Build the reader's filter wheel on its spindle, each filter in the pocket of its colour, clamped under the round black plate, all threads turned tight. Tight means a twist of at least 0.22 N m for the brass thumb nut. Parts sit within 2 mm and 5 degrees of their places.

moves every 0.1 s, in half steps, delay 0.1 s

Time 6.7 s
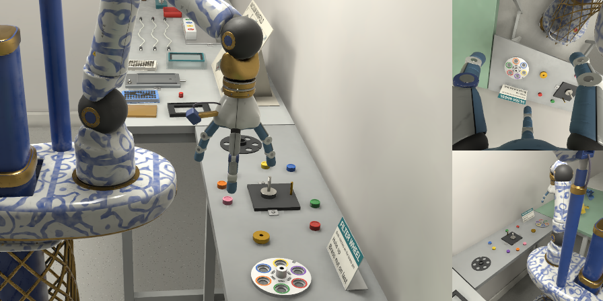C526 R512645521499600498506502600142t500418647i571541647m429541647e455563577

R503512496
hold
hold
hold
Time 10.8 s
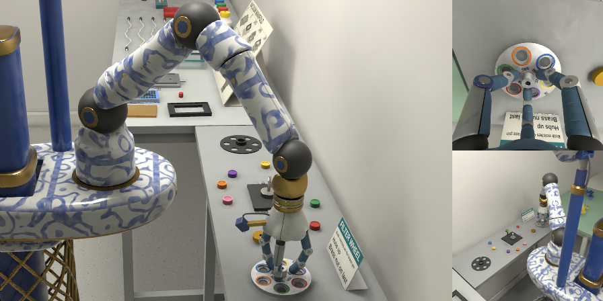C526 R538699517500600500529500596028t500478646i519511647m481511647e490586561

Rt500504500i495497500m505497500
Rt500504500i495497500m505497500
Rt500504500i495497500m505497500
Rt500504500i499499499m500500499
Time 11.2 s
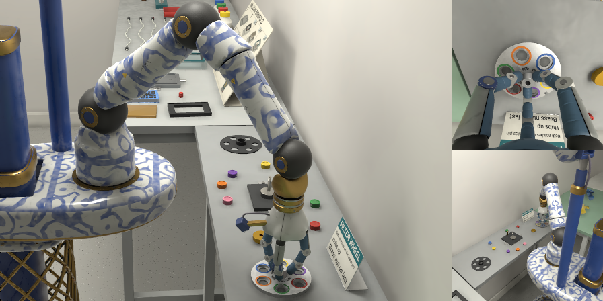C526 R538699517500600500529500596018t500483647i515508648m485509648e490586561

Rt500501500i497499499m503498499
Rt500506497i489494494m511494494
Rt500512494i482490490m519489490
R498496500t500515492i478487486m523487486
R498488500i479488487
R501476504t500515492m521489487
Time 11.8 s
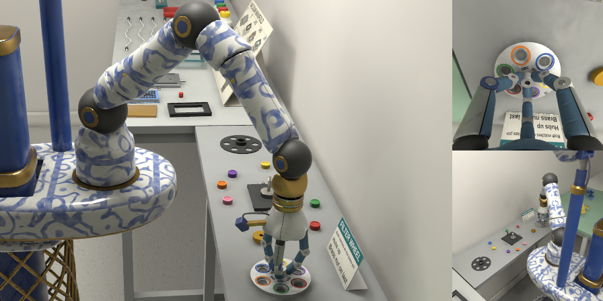C526 R538698517500600500529500596015t500484646i514507647m486507647e489585561

R502460514i479489487
R500450530500502500500
R497448553500510500500
R497454569500520500500
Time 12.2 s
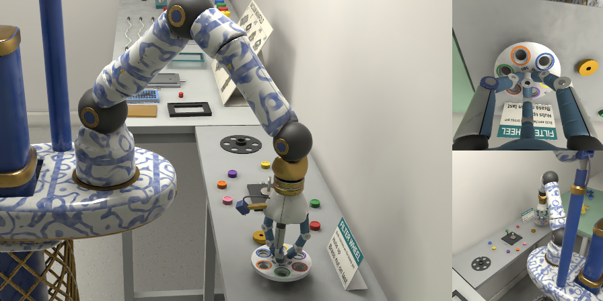C526 R538689524500600499532501595015t500484646i514507647m486508647e485579567

R498462579500528500500
R499468587502532500500
R498474593502534500500
R498478597502534502500
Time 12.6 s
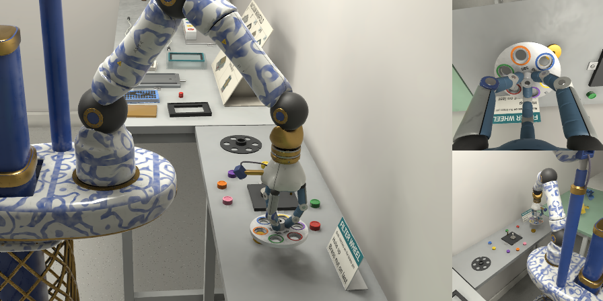C526 R537682542501600499553500585015t500484646i514507647m486508647e479573578

R497480601500534502500
R497484601500532500500
R497488599502532500500
R499490601502534500500
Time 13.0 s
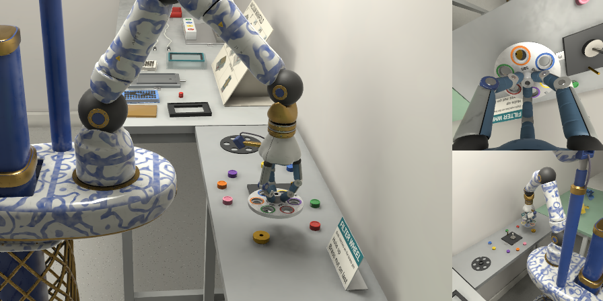C526 R536678565500600499572500569015t500484646i514507647m486508647e473569587

R499494601500534500500
R497498599500534500500e489496540
R498502591502532500500e493498537
R498504581502530500500
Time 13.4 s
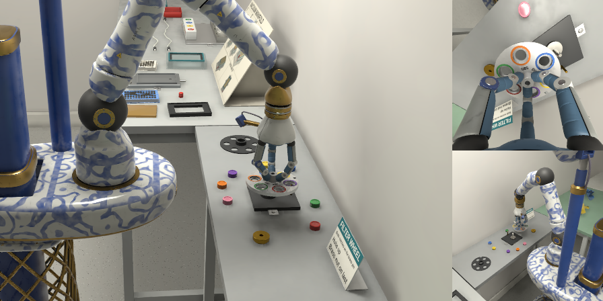C526 R536678586500600499587500549015t500484646i514507647m486508647e470568596

R499508569502522500500
R499508553502514500500
R498506534
R499504520500502500500
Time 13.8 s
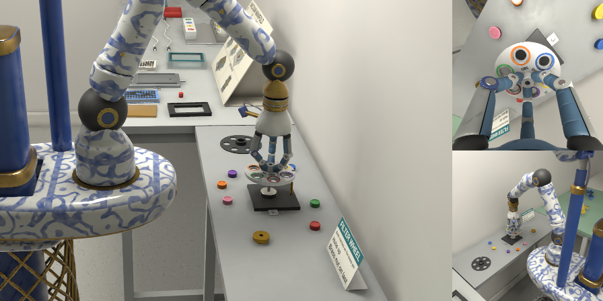C526 R536680598500600500592500538015t500484646i514507647m486508647e470568600

Ri478490487
hold
hold
R502502502502500500500
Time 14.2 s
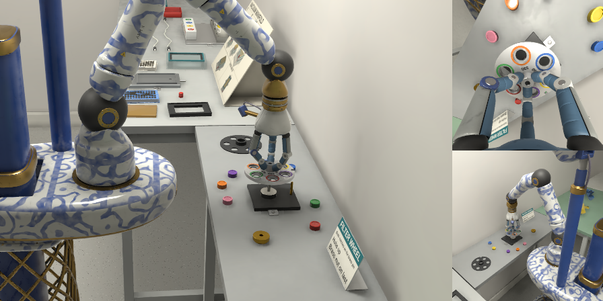C526 R536680599500600500592500538015t500484646i513508647m486508647e470568600

R504506503
R504512503
R500516502
R498518500
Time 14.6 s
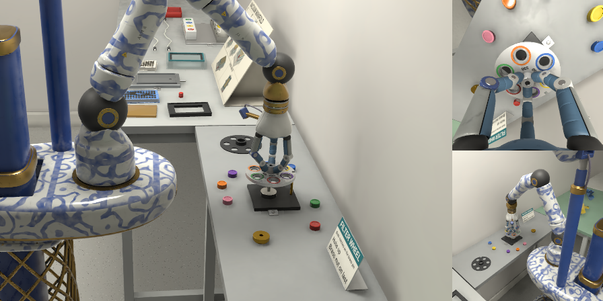C526 R536683600500600500592500538015t500484646i513508647m486508647e472569601

R500516498
R500510500
R500502500
hold
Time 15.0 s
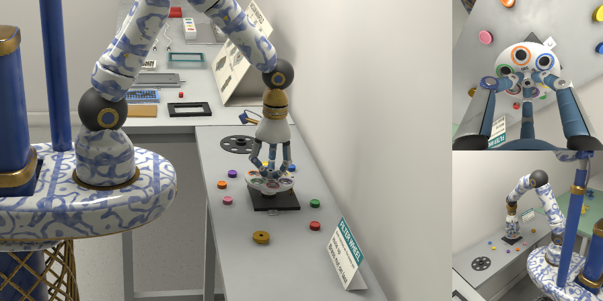C526 R536686600500600500592500538015t500484646i513508647m486508647e474570601

hold
R500510500
R500524500
R500530500
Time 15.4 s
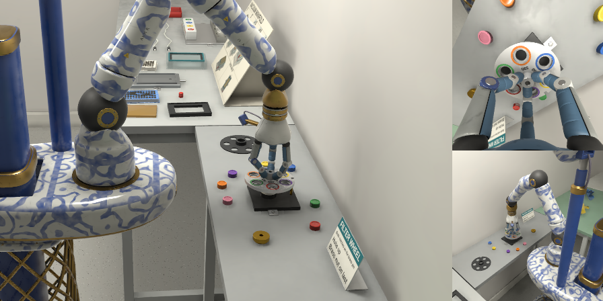C526 R536688599500600500592500538015t500484646i513508647m486508647e476571601

R500526500
R500520500
R500514500
R500506500
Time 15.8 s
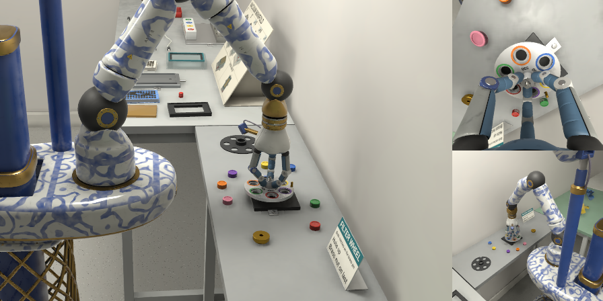C526 R536693599500600500593500538015t500484646i513508647m486508647e478573602

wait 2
Rt500511494i484492491m516491491
Rt500504498i494497497m506497497
Rt500499500i501500500m499500500
R500500500t500499500i501501500m499501500
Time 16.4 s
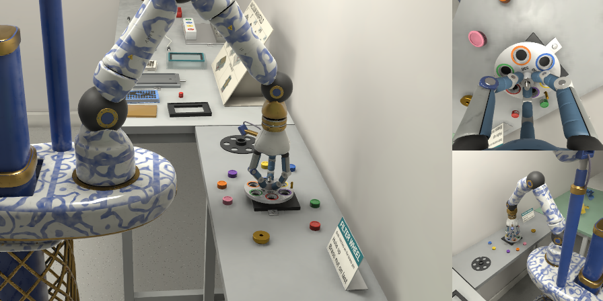C526 R536693599500600500592499538018t500483646i515508647m484508647e479573602

Rt500498500i501501500m499501500
Rt500498500i502501500m499501500
Rt500494500i506504500m495503500
Rt500494500m494504499
hold
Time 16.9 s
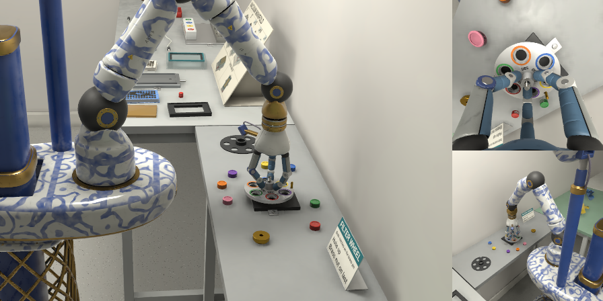C526 R536693600500600500592499538029t500477646i519511647m481511647e479573602

Rm498502500
R500498500
R500490500
R500480500
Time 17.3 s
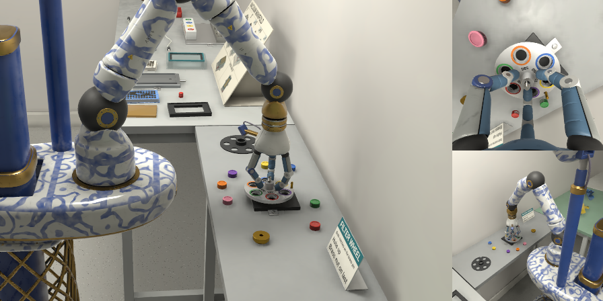C526 R536693600500600500592500538033t500475646i521512647m478513647e478572602

R502468500
R506458499500496500500i501500500
R522462495500490500500
R541474491500484500500m499500500
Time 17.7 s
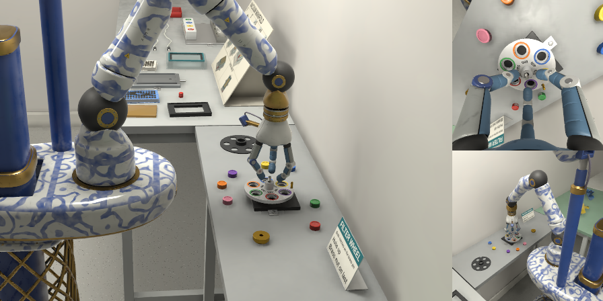C526 R538685599501600500591499541034t500475646i522512647m478513647e475570601

R563494486498480502500
R579508484498480502500
R583522483500482500500
R577532484500484498500
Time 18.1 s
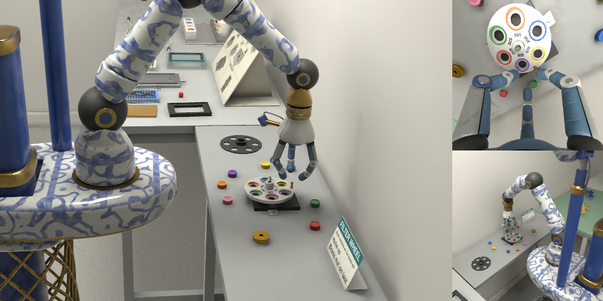C526 R554686596499600500584501554034t500475646i522513647m478513647e487578600

R561536486500490498500
R543534490
R528526494
R514516498
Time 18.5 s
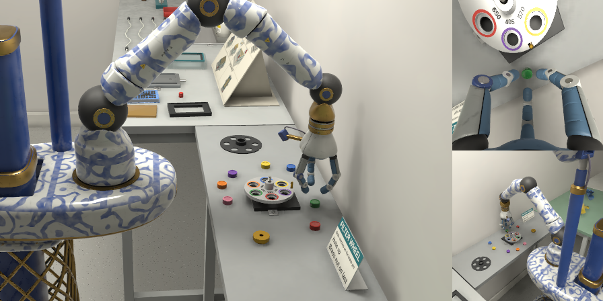C526 R564693594499600500582501558034t500475646i522512647m478513647e496586599

R506508499
hold
hold
hold
R498508496
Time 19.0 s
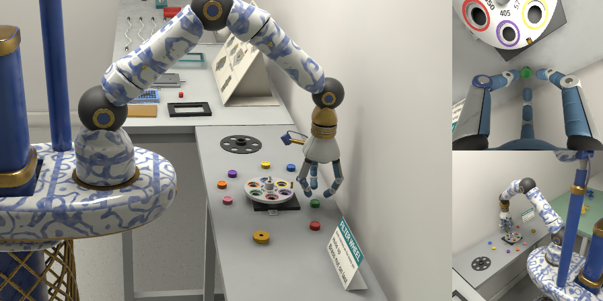C526 R565694594500600500582500558034t500475646i522512647m478513647e497587599

R497520492
R499526494
R500526498
R500522500
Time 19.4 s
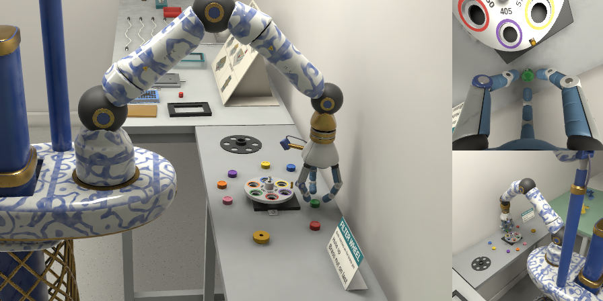C526 R565698593500600500582500558034t500475646i522513647m478513647e499588599

R500516498
hold
hold
Rt500502501i496498500m503498500
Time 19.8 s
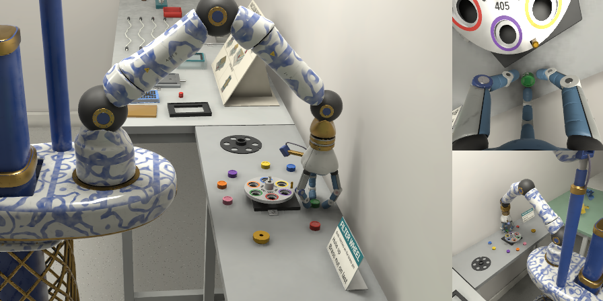C526 R564701592500600500582500558034t500475646i522512647m478513647e500589598

Rt500504501i495497500m505497500
Rt500504500i495497499
Rt500506500i494497500m505497500
Rt500506500i495497500m505497500
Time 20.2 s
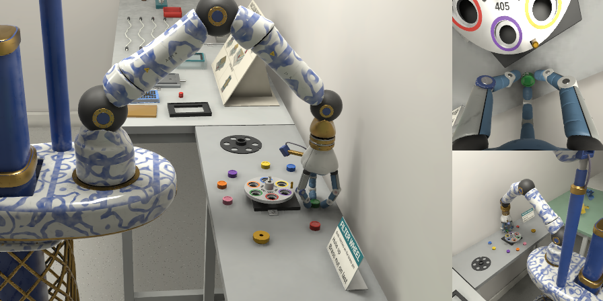C526 R564701592500600500582500558025t500479647i518510647m482510647e500589599

R500500500t500505500i495497500m505497500
Rt500502499i496498498m504498498
Rt500505497i492496495m508495495
Rt500509495i488493493m512493493
